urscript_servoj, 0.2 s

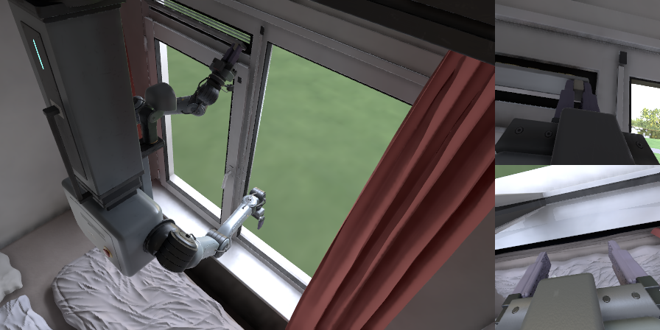R joints 37 -5 -7 53 2 -90 6, 627 -159 385, 0 0 -100, 0 -100 0, 94. L joints 105 23 -80 86 41 -51 46, 644 74 1259, 72 0 69, 0 -100 0, 15. Torso joints 708. Camera -315 -695 1802, 61 40 -68, 63 -77 11
servoj([0.6503, -0.0933, -0.1223, 0.9173, 0.0431, -1.5733, 0.1106]) # right
rq_move(0) # right
servoj([1.8313, 0.4041, -1.3888, 1.5046, 0.7113, -0.8887, 0.7981]) # left
rq_move(215) # left
set_torso([0.708])

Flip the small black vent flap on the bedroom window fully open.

servoj([0.6461, -0.0930, -0.1231, 0.9230, 0.0433, -1.5760, 0.1108]) # right
servoj([1.8283, 0.3899, -1.4595, 1.4747, 0.8511, -0.8245, 0.7559]) # left
rq_move(254) # left
